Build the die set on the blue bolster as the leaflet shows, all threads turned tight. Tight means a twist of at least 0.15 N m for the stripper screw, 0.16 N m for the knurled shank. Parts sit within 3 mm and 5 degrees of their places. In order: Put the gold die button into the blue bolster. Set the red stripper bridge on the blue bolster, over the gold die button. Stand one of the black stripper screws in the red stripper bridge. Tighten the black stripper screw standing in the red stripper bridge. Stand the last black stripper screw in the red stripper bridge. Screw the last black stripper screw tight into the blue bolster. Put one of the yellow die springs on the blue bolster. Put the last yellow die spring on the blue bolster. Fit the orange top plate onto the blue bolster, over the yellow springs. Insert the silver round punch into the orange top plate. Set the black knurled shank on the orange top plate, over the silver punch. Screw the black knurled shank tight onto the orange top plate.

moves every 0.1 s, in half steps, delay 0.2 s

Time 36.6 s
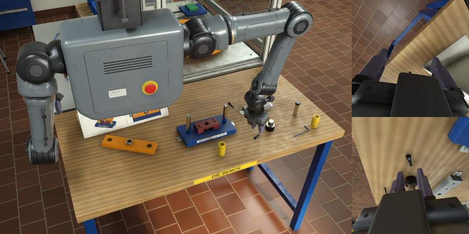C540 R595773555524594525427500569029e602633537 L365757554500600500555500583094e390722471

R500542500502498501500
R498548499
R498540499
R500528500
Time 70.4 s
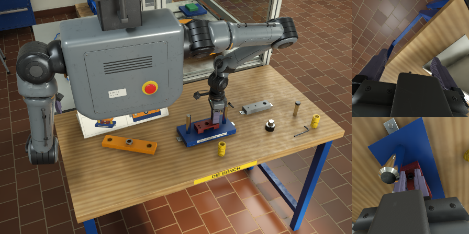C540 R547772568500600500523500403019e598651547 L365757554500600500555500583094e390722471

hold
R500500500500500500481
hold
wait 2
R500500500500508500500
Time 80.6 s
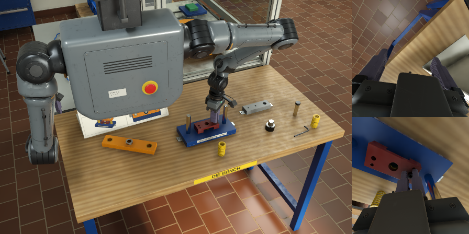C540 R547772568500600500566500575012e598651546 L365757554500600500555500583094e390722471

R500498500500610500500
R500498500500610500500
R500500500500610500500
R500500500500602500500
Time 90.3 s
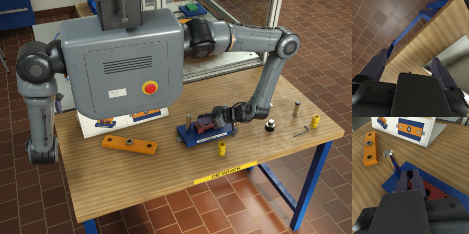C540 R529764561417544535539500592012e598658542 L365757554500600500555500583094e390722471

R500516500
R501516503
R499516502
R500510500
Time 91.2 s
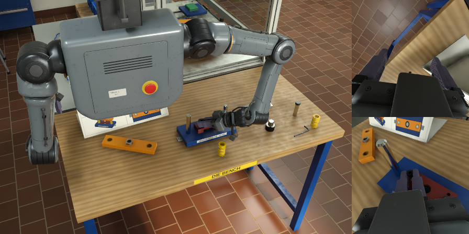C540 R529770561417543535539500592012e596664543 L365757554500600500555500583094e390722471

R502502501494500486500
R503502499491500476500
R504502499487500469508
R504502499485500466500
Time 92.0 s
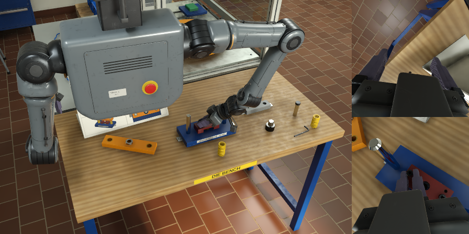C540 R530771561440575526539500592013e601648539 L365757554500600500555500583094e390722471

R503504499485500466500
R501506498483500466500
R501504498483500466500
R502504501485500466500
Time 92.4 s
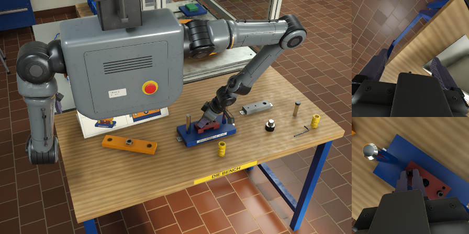C540 R530771560459589518540500592013e601646539 L365757554500600500555500583094e390722471

R503504499485500466500
R501504498485500466500
R503502499487500469500
R502500501489500476500
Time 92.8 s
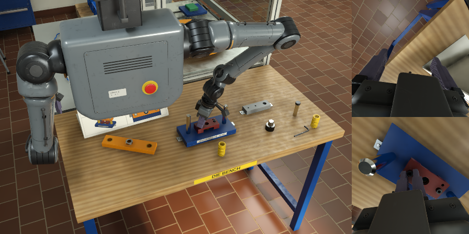C540 R530772560486599506540500592013e597652548 L365757554500600500555500583094e390722471

R502500501493500483500
R499502502497500491500
R499502502
hold
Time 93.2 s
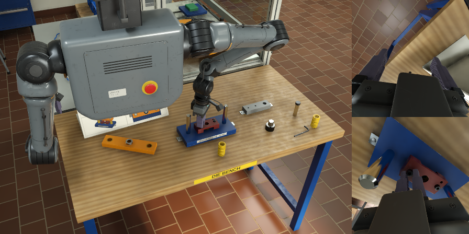C540 R531772560500600500539500592013e592657555 L365757554500600500555500583094e390722471

hold
R499502502500500500510
R499502502500500500506
hold
hold
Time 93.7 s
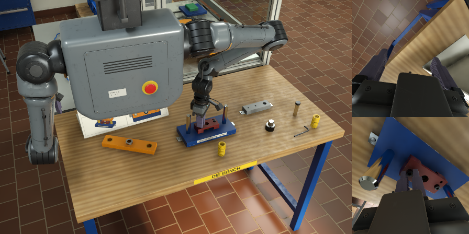C540 R531772560501600500539500592013e592658555 L365757554500600500555500583094e390722471

hold
hold
R496502499
R489504501
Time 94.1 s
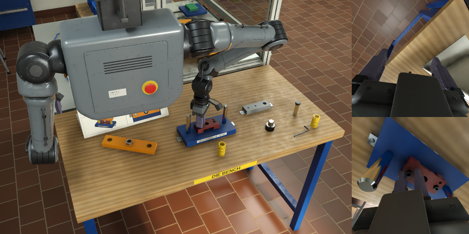C540 R531772560501600500539500592019e591658555 L365757554500600500555500583094e390722471

R487504502499476502500
R493502502499434502500e495498509
R500500500500404500500
R500498500500396500500
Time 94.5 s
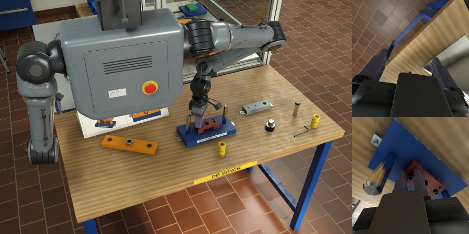C540 R529773561500600500516500599019e590658557 L365757554500600500555500583094e390722471

R500500500500394500500
R500500500500394500500
R500500500500394500500e498494508
R500500500500394500500
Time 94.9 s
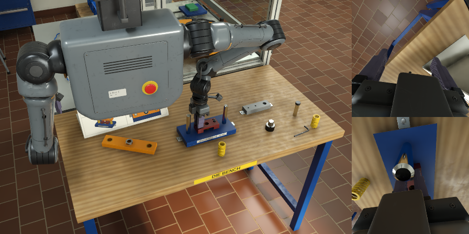C540 R529773561500600500440500580019e590658558 L365757554500600500555500583094e390722471

R500500500500394500500
R500500500500396500500
R500500500500396500500
R500500500500394500500
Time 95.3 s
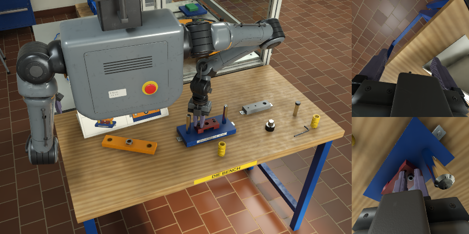C540 R529773561500600500401500512019e590657559 L365757554500600500555500583094e390723471

R500500500500394500500e496494507
R500500500500394500500
R499500502500394500500
R501500498498394499500
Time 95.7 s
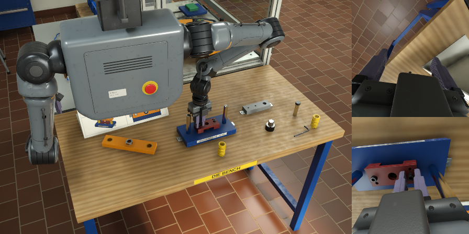C540 R529773561500600500423500436019e589656560 L365757554500600500555500583094e390722471

R500500500498394499500
R500500500500394500500
R500500500500418500500e498494506
R500500500500462500500
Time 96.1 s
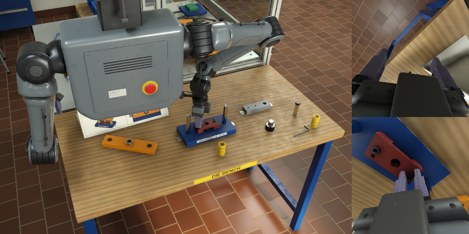C540 R529773561500600500494500400019e589656560 L365757554500600500555500583094e390722471

hold
hold
R501500498500502500481
hold
hold
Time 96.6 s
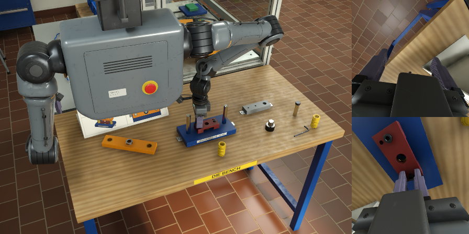C540 R529773561500600500511500401019e588656561 L365757554500600500555500583094e390722471

hold
hold
hold
R500500500500506500500
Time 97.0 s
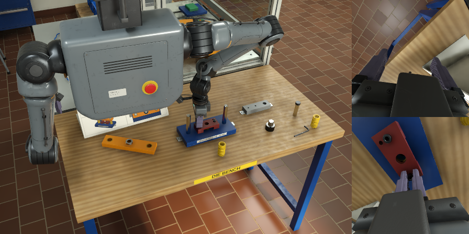C540 R529773561500600500510500401012e588656561 L365757554500600500555500583094e390722471

R500500500499542502500
R500500500499582502500
R500500500500598500500
R500500500500602500500
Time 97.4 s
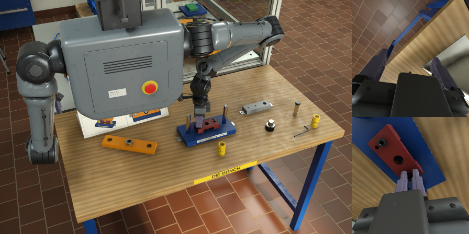C540 R529773561500600500478500402012e589656560 L365757554500600500555500583094e390722471

R500500500500602500500
R500500500500600500500e499500502
R500500500500602500500
R500500500500602500500
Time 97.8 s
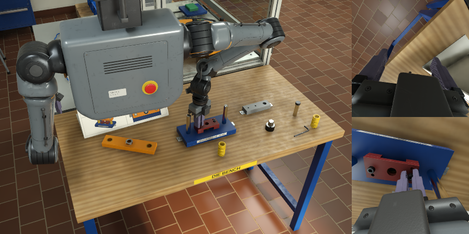C540 R529773561500600500416500446012e589657559 L365757554500600500555500583094e390722471

R500498500500602500500
R500498500500602500500
R500498500500602500500
R500498500500602500500
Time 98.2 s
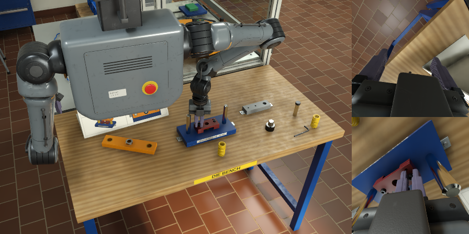C540 R529773561500600500402500521012e590657558 L365757554500600500555500583094e390723471

R500498500500600500500e499498502
R500498500500600500500
R500498500500602500500
R500498500500602500500
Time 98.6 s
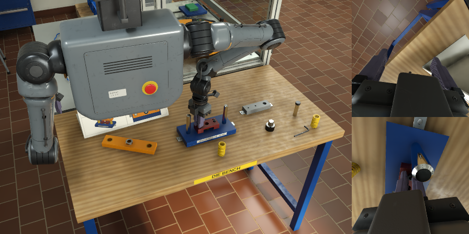C540 R529773561500600500445500583012e590658558 L365757554500600500555500583094e390723471

R500498500500602500500
R500498500500602500500
R500498500500602500500
R500498500500602500500e502496501
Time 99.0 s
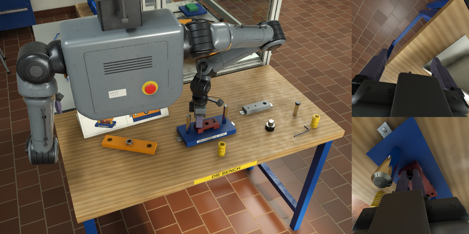C540 R529773561500600500520500598012e590659557 L365757554500600500555500583094e390723471

R500498500500602500500
R500498500500602500500
R500498500500602500500
R500498500500600500500
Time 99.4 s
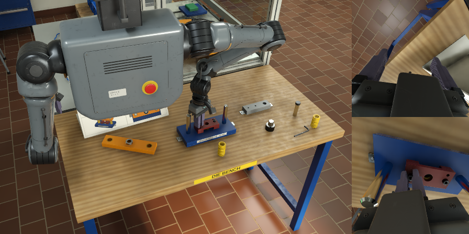C540 R529773561500600500583500555012e590659556 L365757554500600500555500583094e390722471

R500498500500600500500
R500498500500594500500
R500498500500560500500
hold
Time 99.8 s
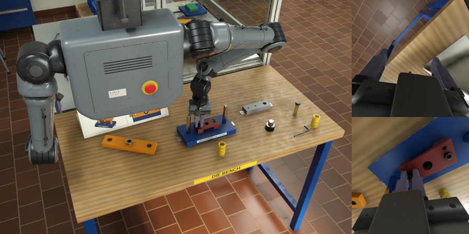C540 R529773561500600500599500484012e591660555 L365757554500600500555500583094e390722471

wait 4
R500496500
hold
hold
R500496500500500500510
R500496500500500500507
hold
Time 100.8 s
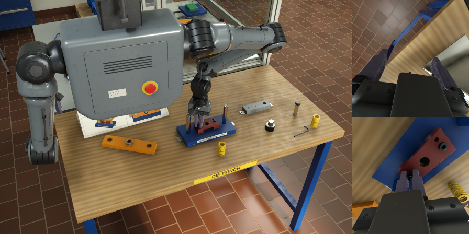C540 R529773561500600500597500475012e591660555 L365757554500600500555500583094e390722471

hold
hold
hold
R500500500500476500500e498496506
R500500500500432500500
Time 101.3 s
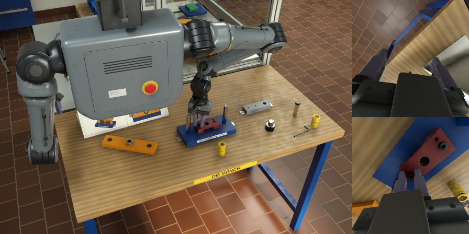C540 R529772561500600500597500475019e591660555 L365757554500600500555500583094e390722471

R500500500500400500500
R501500498500392500500
R500500500500390500500
R502500501500390500500e498494506
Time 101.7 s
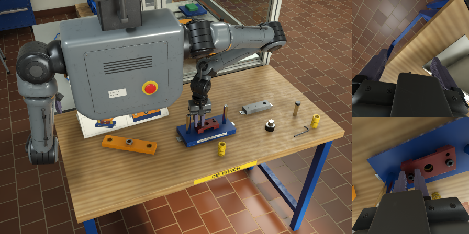C540 R529772561500600500592500539019e591659556 L365757554500600500555500583094e390722471

R500500500500392500500
R500500500500392500500
R500500500500390500500
R500500500500390500500
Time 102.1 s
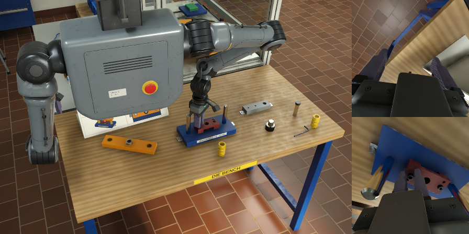C540 R529772561500600500532500595019e590658557 L365757554500600500555500583094e390722471

R500500500500392500500e498496506
R500500500500392500500
R500500500500390500500
R501500498500390500500
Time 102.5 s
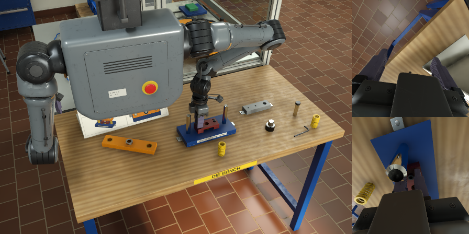C540 R529772561500600500451500587019e590658558 L365757554500600500555500583094e390722471

R500500500500392500500e498494508
R500500500500392500500
R499500502500390500500
R500500500500390500500
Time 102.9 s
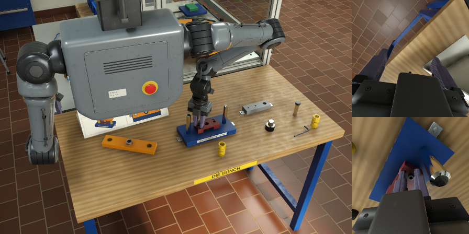C540 R529772561500600500403500522019e590657559 L365757554500600500555500583094e390723471

R500500500500392500500
R500500500500392500500
R500500500500392500500e498492508
R500500500500390500500
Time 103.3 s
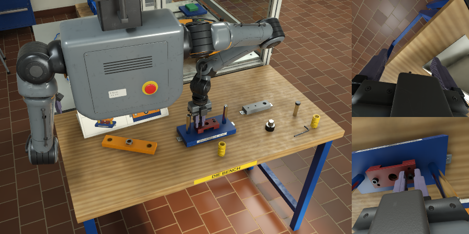C540 R529772561500600500418500443019e589657559 L365757554500600500555500583094e390723471

R499498502500390500500
R500500500498392499500
R500500500498390499500
R500500500500390500500
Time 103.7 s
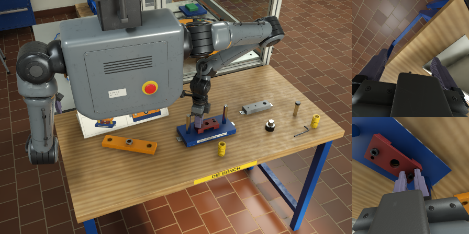C540 R529772561500600500488500401019e589656560 L365757554500600500555500583094e390722471

R501500498500416500500
R501500498500462500500
R500500500499490502500
hold
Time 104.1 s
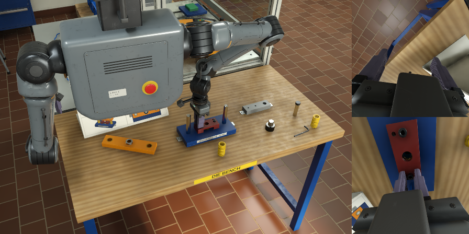C540 R529772561500600500545500411019e589656560 L365757554500600500555500583094e390722471

hold
hold
R500500500500502500481
hold
hold
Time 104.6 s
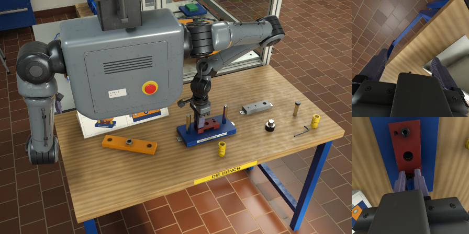C540 R529772561500600500545500411019e589656560 L365757554500600500555500583094e390722471

hold
R500500500
hold
R500500500500524500500e494498506
R500500500500568500500
